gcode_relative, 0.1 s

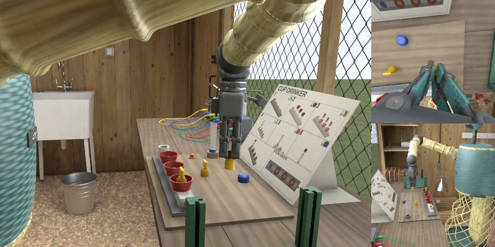R 631 97 135, -1 0 -100, -38 -92 1, 7. Base. Camera 368 -652 374, 19 96 -21, 98 -19 1

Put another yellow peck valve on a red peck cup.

G91 G1 X-10.8 Y7.5 Z-0.2 A0.0 B0.1 C9.1 S0.2
